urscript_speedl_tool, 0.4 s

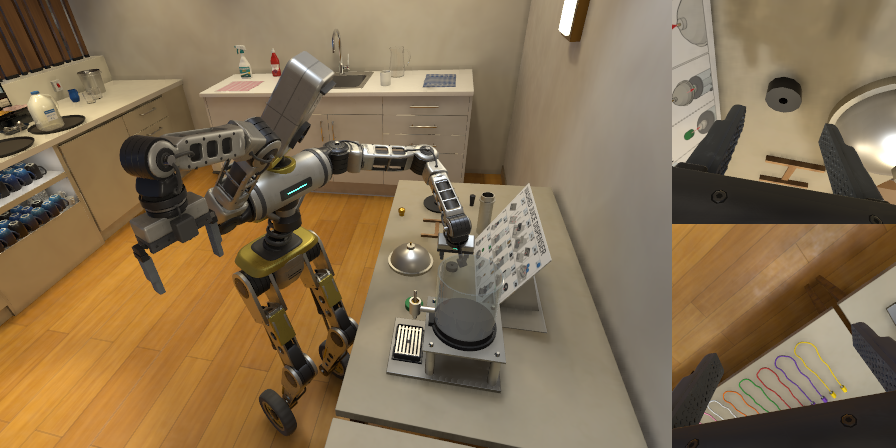R -293 426 539, 0 100 0, 63 0 77, 110. L 330 860 1054, 11 90 42, -97 0 25, 64. Base. Camera 941, -4 55 83, 100 8 0

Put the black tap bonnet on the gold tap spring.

speedl(in_tool([0.000, 0.000, 0.000, 0.00, 0.00, 0.00]), a=5) # right
rq_move(0) # right
speedl(in_tool([0.000, 0.001, 0.057, 0.00, 0.00, 0.00]), a=5) # left
rq_move(107) # left
set_base([0.000, 0.000, 0.000])
